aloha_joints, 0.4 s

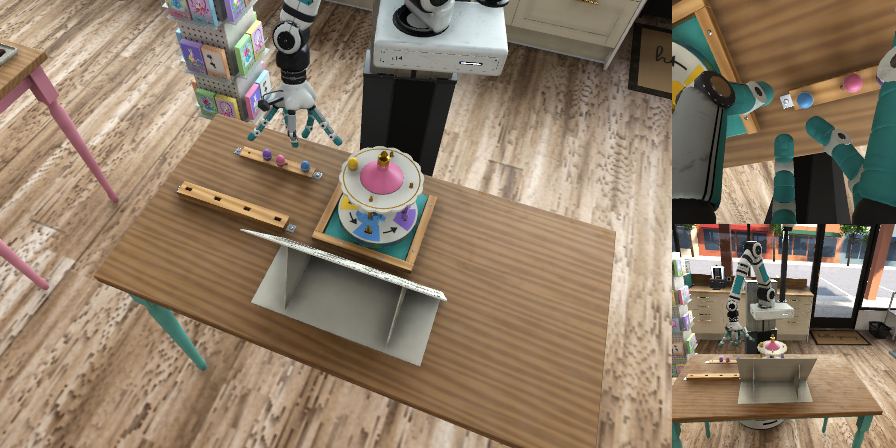R joints 54 19 136 46 22 82, 348 -285 168, 31 3 -95, -95 -1 -31, 39, tips 0 -27 147, 109 -35 133, 16 22 146, -16 22 146, -110 -36 132. Torso joints 818. Base. Camera 1189 -73 1061, -55 -7 -83, -12 99 -1
[0.948, 0.334, 2.369, 0.804, 0.387, 1.437, 0.24, 0.000, -0.027, 0.147, 0.109, -0.035, 0.133, 0.016, 0.022, 0.146, -0.016, 0.022, 0.146, -0.110, -0.036, 0.132, 0.818, 0.000, 0.000, 0.000]

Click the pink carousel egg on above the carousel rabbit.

[0.944, 0.506, 2.216, 0.216, 0.363, 2.200, 0.24, 0.000, -0.027, 0.147, 0.113, -0.036, 0.129, 0.016, 0.022, 0.146, -0.016, 0.022, 0.146, -0.114, -0.037, 0.128, 0.818, 0.000, 0.000, 0.000]
